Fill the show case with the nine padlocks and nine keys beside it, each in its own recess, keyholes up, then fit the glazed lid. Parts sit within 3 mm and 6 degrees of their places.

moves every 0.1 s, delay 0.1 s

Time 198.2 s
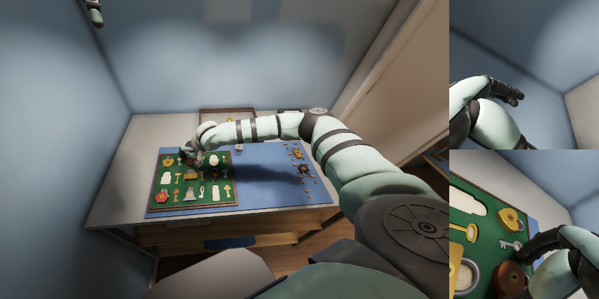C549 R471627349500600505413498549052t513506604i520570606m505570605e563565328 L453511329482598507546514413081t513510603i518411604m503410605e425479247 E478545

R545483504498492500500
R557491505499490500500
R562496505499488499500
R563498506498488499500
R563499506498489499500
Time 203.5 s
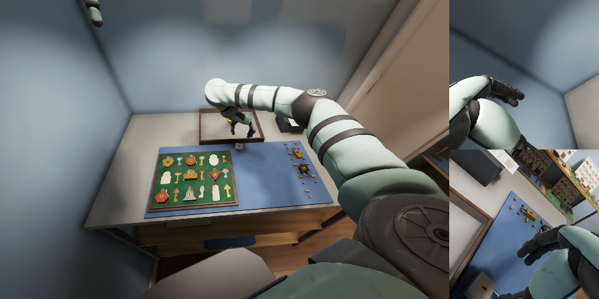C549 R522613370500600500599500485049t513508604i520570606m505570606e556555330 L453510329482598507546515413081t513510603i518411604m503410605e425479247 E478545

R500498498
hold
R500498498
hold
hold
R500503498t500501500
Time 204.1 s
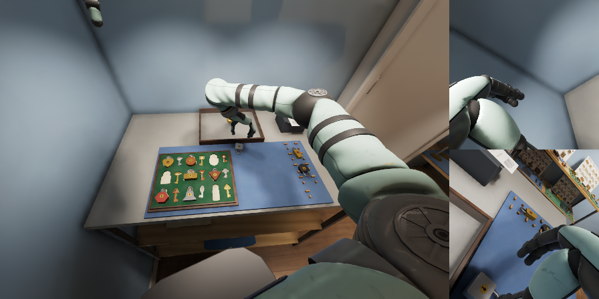C549 R522613370500600500599500485049t513508604i520570606m505570606e556555330 L453510329482598507546514413081t513510603i518411604m503410605e425479247 E478545

R500508498e497506499
R499514498e495508499
R499518499e494513498
R499522499500499500500
R499524498
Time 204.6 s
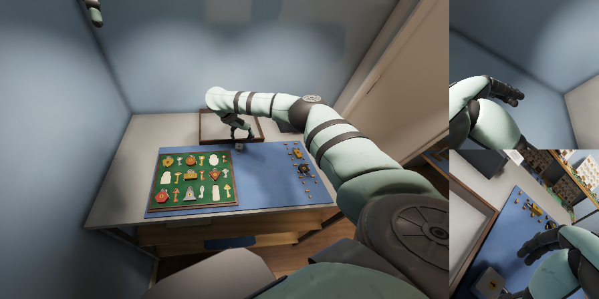C549 R522619370500600500599500485049t513509604i520570606m505570606e555558330 L453511329482598507546515413081t513510603i518411604m503410605e425479247 E478545

R500522499
R500518499
R500513498
R500509498
hold
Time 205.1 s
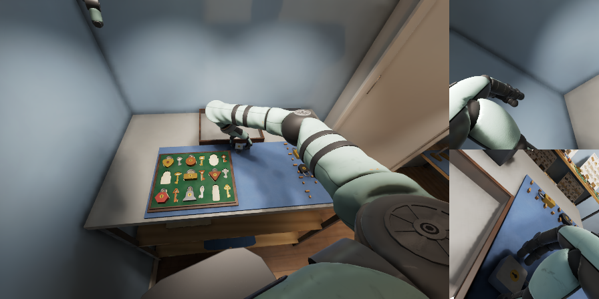C549 R522631370500600499599500485049t513509604i520570606m505570606e552568328 L453511329482598507546514413081t513510603i518411604m503410605e425479247 E478545

hold
hold
Rt500505500i500495500m500495500
hold
Rt500505500i500495500m500495500
Rt500504500i500495500m500495500
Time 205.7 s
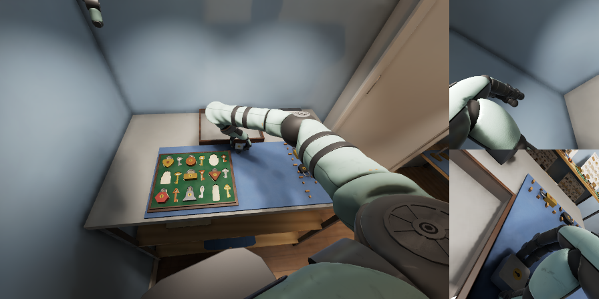C549 R521633370500600500599500485041t513513604i520566606m505566606e552569327 L453511329482598507546515413081t513510603i518411604m503410605e425479247 E478545

Rt500504500i500494500m500494500
Rt500504500i500494500m500494500
Rt500504500i500494500m500494500
Rt500502499i500498499m500498499
Rt500507499i499496499m500497499
Rt501513497i499495498m500495497
Rt501514498i499494499m500494498
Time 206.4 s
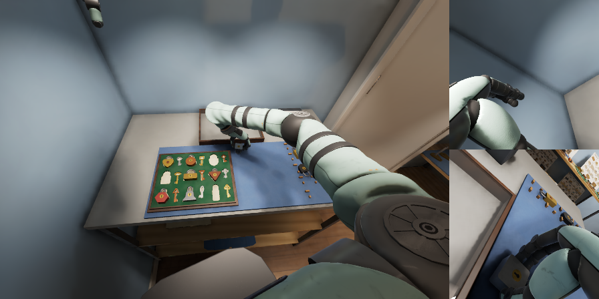C549 R521633370500600500599500485031t513516604i520559605m505560606e552569327 L453511329482598507546515413081t513510603i518411604m503410605e425479247 E478545

Rt501515497i499493499m500493498
R500498498t501514497
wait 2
R500490499
R499481498500501500500
R496474496500505500500
R491471493500511500500
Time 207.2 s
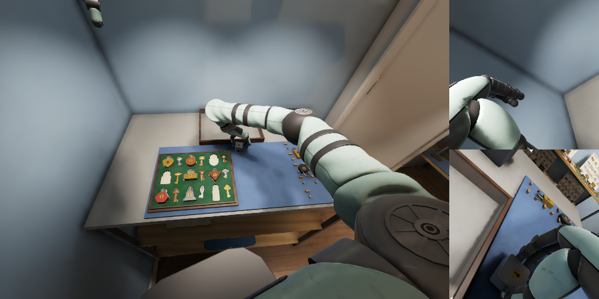C549 R521629370500600500599500485029t513517604i520559606m506559605e553566328 L453511329482598507546514413081t513510603i518411604m503410605e425479247 E478545

R483476489500519500500
R476486486500527500500
R472493484500531500500
R472496483500532500500
R473497483500532500500
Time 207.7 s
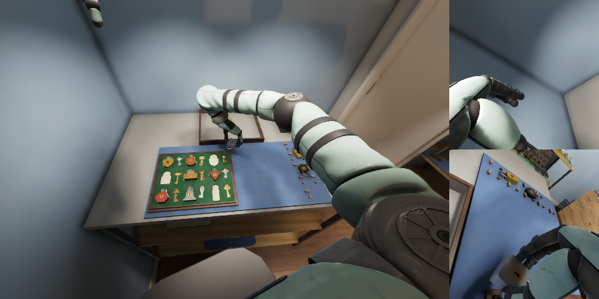C549 R511620364500600500585500448029t513517604i520559606m506559605e543557329 L453511329482598507546515413081t513510603i518411604m503410605e425479247 E478545

R474498483500532500500
R474497483500532500500e485511495
R473498482500531500500e492515495
R474499482500531501500
R474499483500532501500
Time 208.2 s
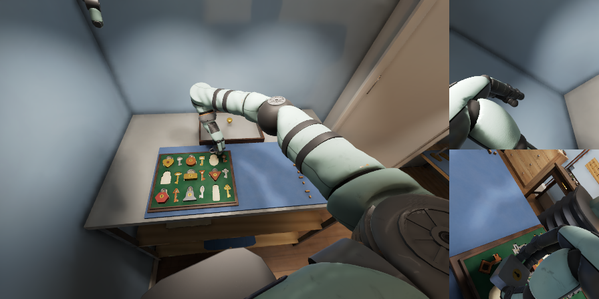C549 R496620356501600500540500408029t513517604i520559606m506559605e534559327 L453511329482598507546515413081t513510603i518411604m503410605e425479247 E478545

R474498483500532501500e507513500
R474498483500531501500e510520498
R474498483500532501500e512519499
R474498483500532500500
R474498483500532501500
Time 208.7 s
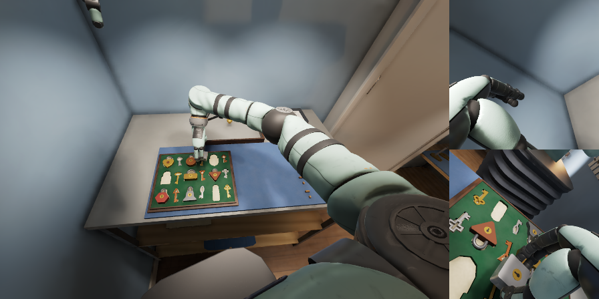C549 R481620347500600500480500402029t513517604i520559606m506559605e539566327 L453511329482598507546515413081t513510603i518411604m503410605e425479247 E478545

R473498484500532501500
R473498483501532501500
R474498483501532501500
R474498483500532501500
R474499484501531501500
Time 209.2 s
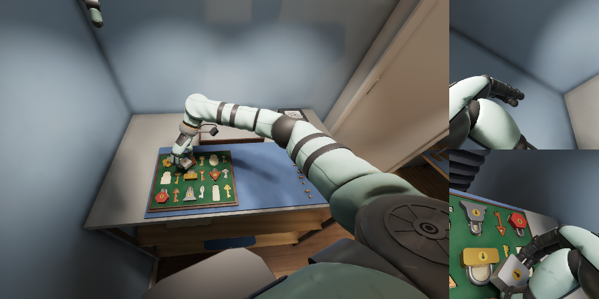C549 R466620338501600500428501431029t513517604i520559606m506559605e547570327 L453511329482598507546514413081t513510603i518411604m503410605e425479247 E478545

R474500484501531501500
R474501484501530502500
R478506486501525501500
R484510488501519501500
R490512492501512501500
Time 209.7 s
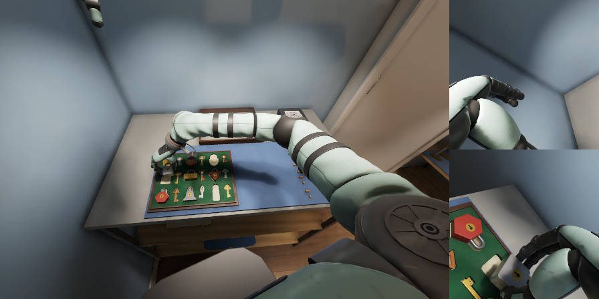C549 R453622331501600499402501480029t513517604i520559606m506559605e546569327 L453511329482598507546514413081t513510603i518411604m503410605e425479247 E478545

R496512496501505501500e496505498
R499507498
hold
hold
hold
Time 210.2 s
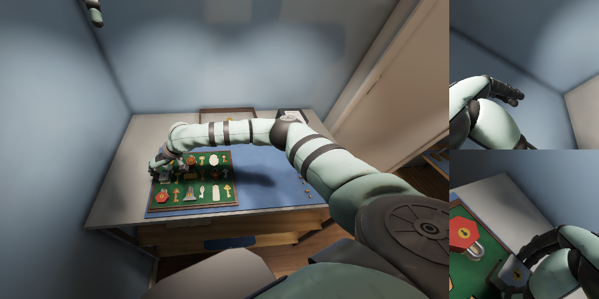C549 R450627329500600500400500491029t513517604i520559606m506559605e544571326 L453511329482598507546514413081t513510603i518411604m503410605e425479247 E478545

hold
hold
R501499500
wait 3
R500501498500501500500
R500503497
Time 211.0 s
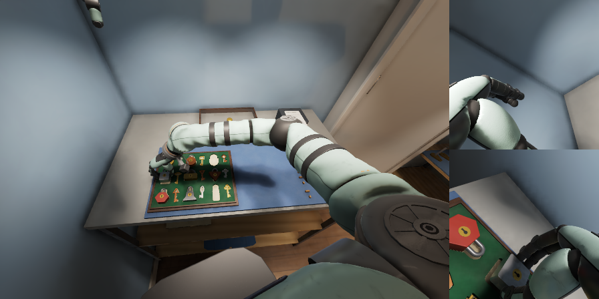C549 R450628329500600500400500491029t513517604i520559606m506559605e544571326 L453511329482598507546514413081t513510603i518411604m503410605e425479247 E478545

R500505497
R500505498
R500503499
hold
hold
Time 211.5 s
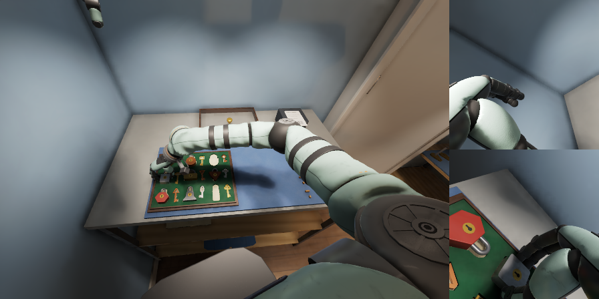C549 R450631329500600500400500492029t513517604i520559606m506559605e544573326 L453511329482598507546514413081t513510603i518411604m503410605e425479247 E478545

Rt500510498i500494498m499495498
Rt500503500i500498500m500498500
Rt500499500i500501500m500501500
Rt500499500i500502500
Rt500499500i500502500m500502500
Rt500498500i500503500m500503500
Rt500495500i500507500m500506500
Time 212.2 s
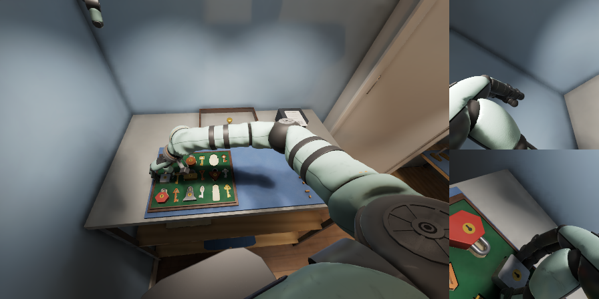C549 R450631329500600500400500492034t513515605i520561606m505561606e544573326 L453511329482598507546515413081t513510603i518411604m503410605e425479247 E478545

hold
Rt500498500i500503500
hold
hold
hold
R501491499t500496500i500504500m500505500
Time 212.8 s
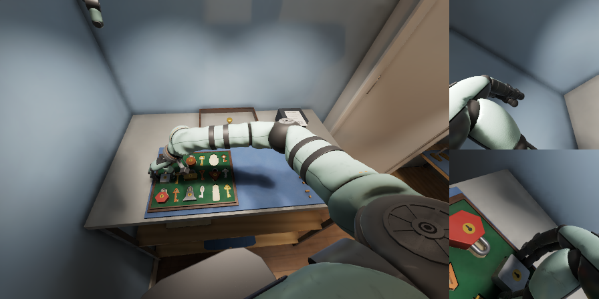C549 R450631329500600500400500492043t513511605i520567606m505567606e544573326 L453511329482598507546514413081t513510603i518411604m503410605e425479247 E478545

R503482499
R512478500500504500500
R524477502500508500500
R538483503500512500500
R549491504500516500500
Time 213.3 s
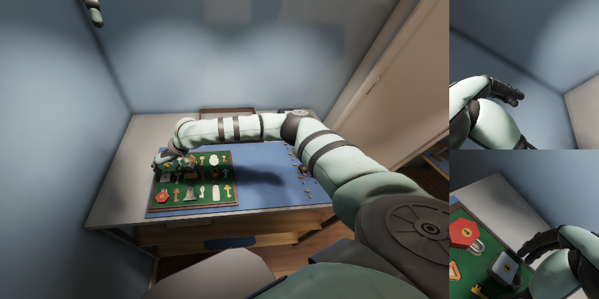C549 R457621330500600500400500500051t513508605i520571606m505572606e551567328 L453511329482598507546514413081t513510603i518411604m503410605e425479247 E478545

R555496505500517500500
R556498505499517499500
R555499505499518499500
R555500505499518499500
R555500505500518499500
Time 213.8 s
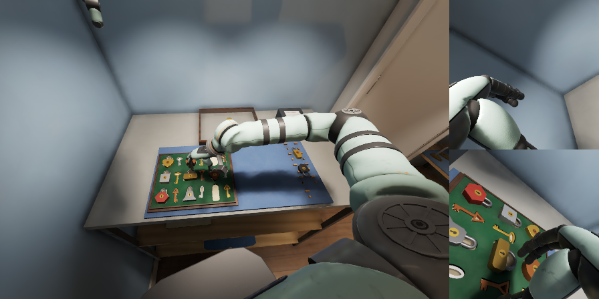C549 R483620332499600500404499529051t513507605i520571606m505572606e579563324 L453511329482598507546515413081t513510603i518411604m503410605e424479247 E478545

R555499505500518499500
R555499506500518500500
R556500505500518499500
R555499505500518499500
R554499505500518499500
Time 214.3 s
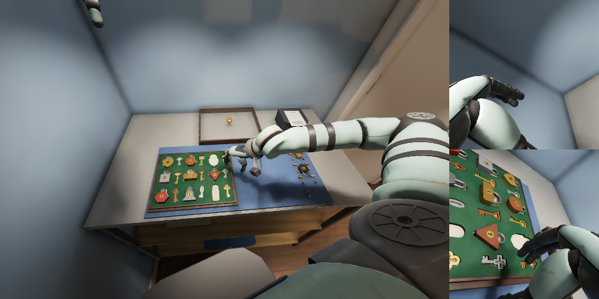C549 R517620336499600500422499563051t513507605i520571606m505572606e603556311 L452511329482598507546514413081t513510603i518411604m503410605e424479247 E478545

R554499505499518499500
R554499505499518500500
R555499505500518500500
R555498505500518499500
R554499505500518499500
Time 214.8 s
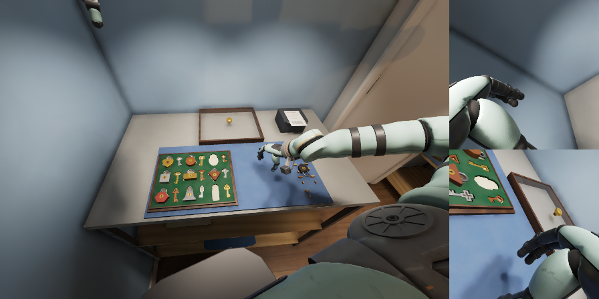C549 R547620339499600500448500585051t513507605i520571606m505572606e617541294 L452511329482598507546514413081t513510603i518411604m503410605e424479247 E478545

R554499505500517499500
R553499505500517499500
R551499505500517499500
R544500504500515499500
R535502503500512499500
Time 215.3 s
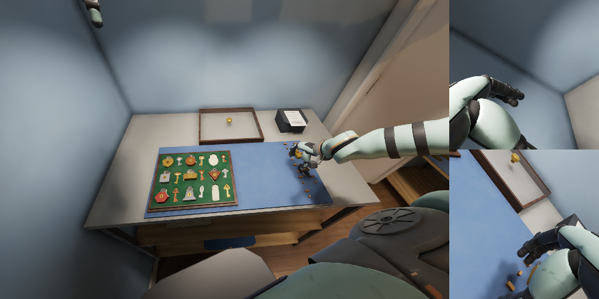C549 R576621343500600500478500597051t513507605i520571606m505572606e619526284 L452511330482598507546514413081t513510603i518411604m503410605e424479248 E478545

R523505501501508499500
R513506500501504500500
R506504499500502500500
hold
hold
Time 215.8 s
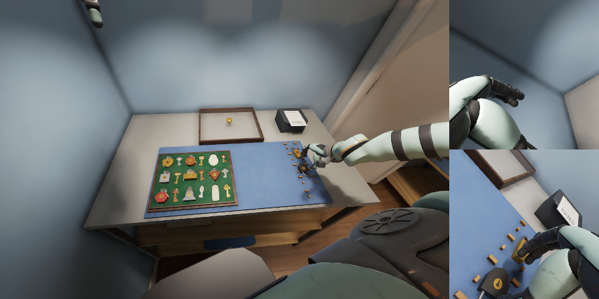C549 R586624344499600500488500599051t513507605i520571606m505572606e619524282 L452511330482598507546514413081t513510603i518411604m503410605e424479247 E478545

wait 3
R499498499
hold
R499498499
hold
hold
R499512499t500506500i500496500m500495500
R499524500
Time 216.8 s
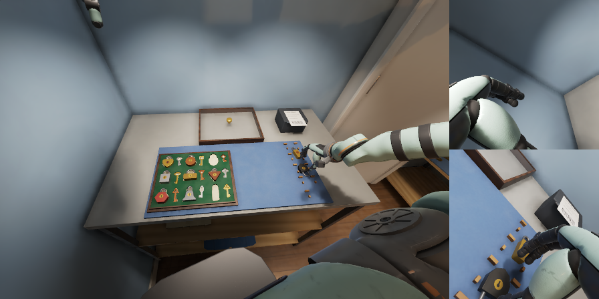C549 R585624344500600500488500599051t513508605i520571606m505571606e619524282 L452511329482598507546515413081t513510603i518411604m503410605e424479248 E478545

R500521500i500496500m500495500
R500512500t500504500i500495500m500494500
R499505499t500504500i500495500m500494500
R499502498t500504500i500494500m500494500
Rt500499500i500494500m500494500
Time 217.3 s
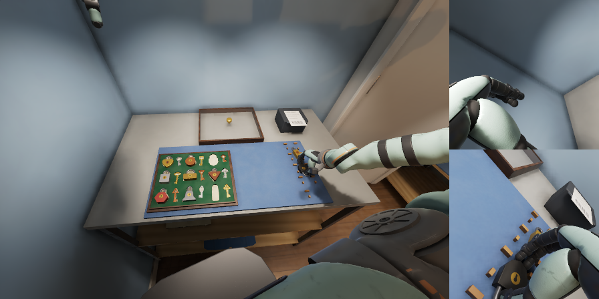C549 R585633344500600500488500599036t512515605i520563606m505562606e620532286 L452511329482598507546515413081t513510603i518411604m503410605e424479247 E478545

Rt501500500i500498500m500499500
Rt501506499i499497499m500497499
Rt501513498i499496499m500496498
Rt501516497i499494498m500494497
Rt501510498i500496499m500496498
Rm500496499
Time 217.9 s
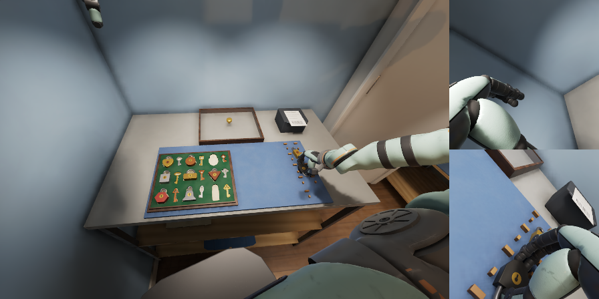C549 R585633344500600500488500599032t513516604i520561605m505560605e620533286 L452511329482598507546515413081t513510603i518411604m503410605e424479247 E478545

hold
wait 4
R499491499
R498484499
R493479498500496500500
R487477499501492500500
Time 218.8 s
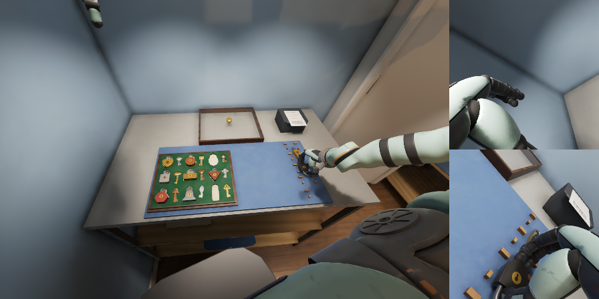C549 R585631344500600500488500599032t513516604i521561605m505560605e620530285 L452511329482598507546514413081t513510603i518411604m503410605e424479247 E478545

R479482499501486500500t500511498i499494499m500495498
R472489499500481500500t500512498m500494498
R468493499500478500500t501513498i499493499
R466496499500477500500
R466499499500477500500
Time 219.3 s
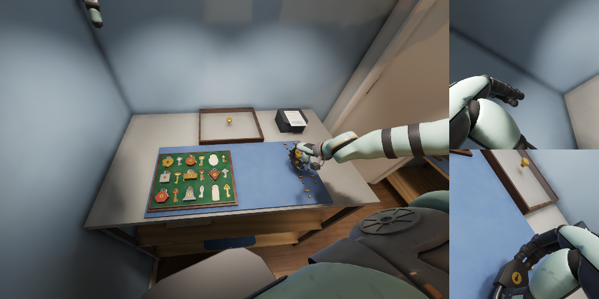C549 R573623344500600500461500592032t513516604i521561605m506560605e620528285 L452511330482598507546515413081t513510603i518411604m503410605e424479248 E478545

R467500499500478500500
R471504499500481500500
R476508499500484500500
R484512499500489500500e495515513
R492514498500494500500e496511510
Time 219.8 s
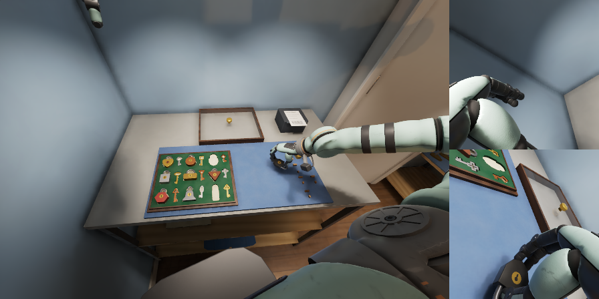C549 R557626345500600500429500571032t513516604i521561605m506560605e619538291 L452511329482598507546515413081t513510603i518411604m503410605e424479247 E478545

R496511498
R499508498
R499506498
R500502499
R500500499
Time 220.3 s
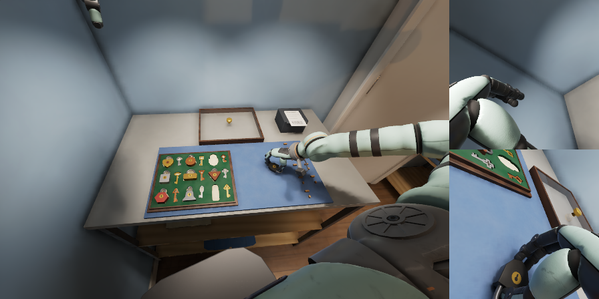C549 R554632345500600500426500567032t513516604i521561605m506560605e617543295 L452511329482598507546515413081t513510603i518411604m503410605e424479247 E478545

hold
hold
R499499498t500510498i499495499m500496499
Rt500503500i500498500m500499500
Rt500499500i500501500m500501500
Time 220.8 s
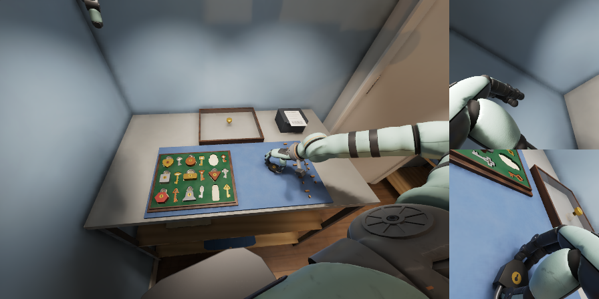C549 R555633345500600500426500567032t513516604i521561605m506560605e617543295 L452511329482598507546514413081t513510603i518411604m503410605e424479247 E478545

Rt500499500i500501500m500501500
Rt500499500i500502500m500502500
Rt500498500i500502500m500502500
Rt500495500i500506500m500506500
hold
Rt500498500
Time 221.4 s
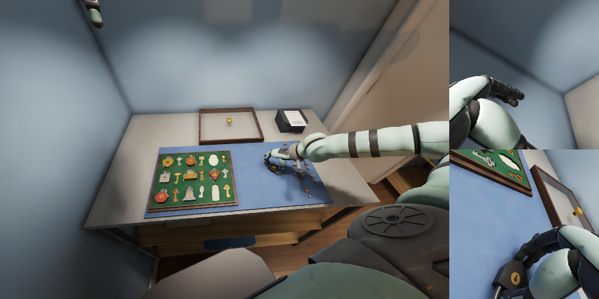C549 R554633345500600500426500567038t512513605i521564606m506563605e617543295 L452511329482598507546515413081t513510603i518411604m503410605e424479247 E478545

Ri499501500
hold
Rt501499500
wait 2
R500490498t501493500i500505500m500505500
R500481498t501491500i500506500m500506500
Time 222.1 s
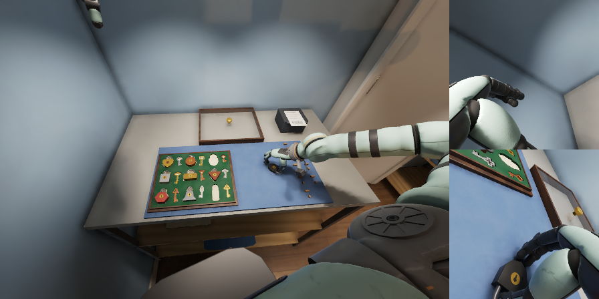C549 R554633345500600500426500567045t513511604i520568606m506568605e617543295 L452511329482598507546515413081t513510603i518411604m503410605e424479247 E478545

R499474499500505500500t500495500
R499471498500513500500
R500478497500523500500
R501487498500531500500
R501494499501535500500
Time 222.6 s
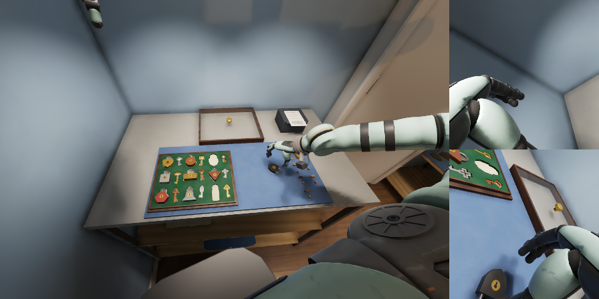C549 R555622344500600500440501580057t513504605i520574606m506574605e619536291 L452511329482598507546515413081t513510603i518411604m503410605e424479247 E478545

R500497499501536500500
R500498499500537500500
R501499498500537500500
R501499497500536500500
R500499497500535499500
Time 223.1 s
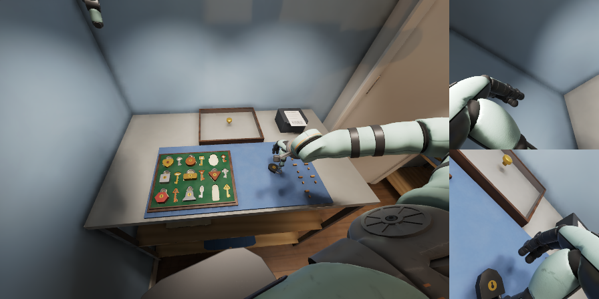C549 R556620344500600500505500600057t513504605i520574606m506574605e617543295 L452511330482598507546514413081t513510603i518411604m503410605e424479247 E478545

R500501498500530499500e486521519
R500504498500524499500
R499506498500517499500
R499507498500510499500
R499504498500505500500
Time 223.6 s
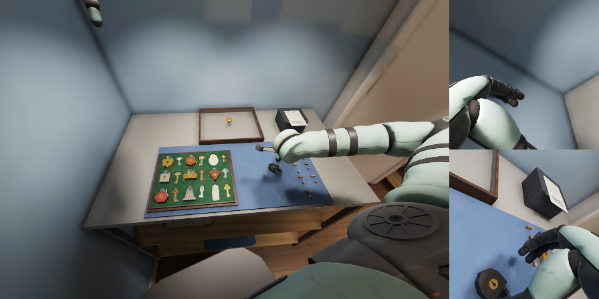C549 R556622344500600500552500585057t513504605i520574606m506574605e611552303 L452510329482598507546514413081t513510603i518411604m503410605e424479247 E478545

hold
hold
hold
R500505498500501500500t500503500i500498500m500497500
R500512498500502500500t500505500i500496500m500495500
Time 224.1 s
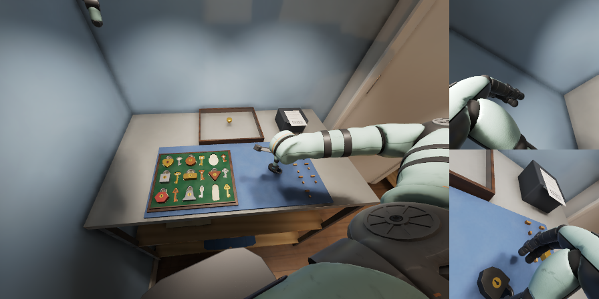C549 R556623344500600500556500583057t513504605i520574606m506574605e610554304 L452510329482598507546515413081t513510603i518411604m503410605e424479247 E478545

R500515498500502500500t500505500m500495500
R499515498500502500500t500505500i500496500m500495500
R499512498t500504500i500496500m500495500
R500509498t500504500i500496500m500495500
R500505499t499504500i500495500m500495500
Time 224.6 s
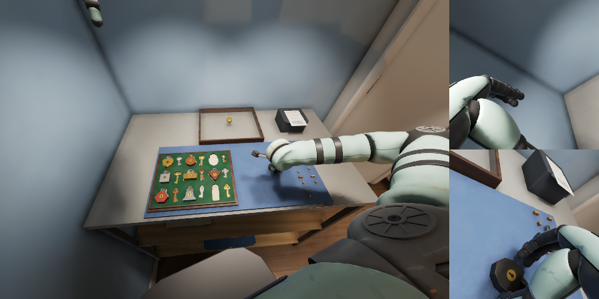C549 R556632343500600500559500581043t513511605i520568606m506566605e609560305 L452510329482598507546514413081t513510603i518411604m503410605e424479247 E478545

R499502499t499504500i500495500m500495500
R499500499t500504500i500494500m500495500
Rt500504500i500494500m500499500
Rt500499500i500494500
Rt500503499i500498499m500497499
Rt501508499i500497499m500494499
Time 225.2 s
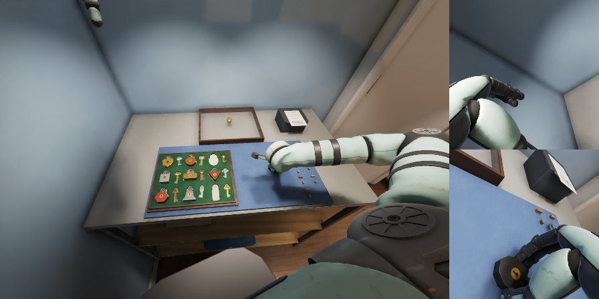C549 R556633343500600500559500581034t513515605i520561606m506561606e609561305 L452510329482598507546515413081t513510603i518411604m503410605e424479247 E478545

Rt501515497i499495498m500493498
Ri499494499
Rt501515497i499493499m499493498
R500497499
R500491499
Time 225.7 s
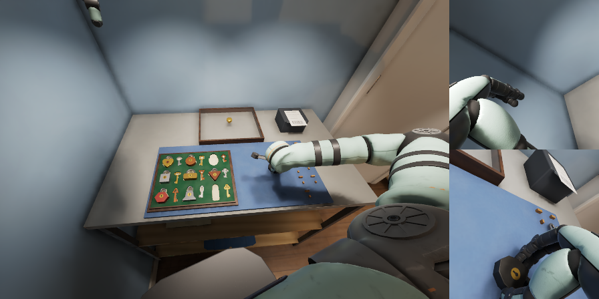C549 R556633343500600500559500581031t513516604i520560605m506560605e609561305 L452510329482598507546515413081t513510603i518411604m503410605e424479247 E478545

R499482499
R496474499500496499500
R491470499500491499500
R482475501500483500500
R475485502500475500500
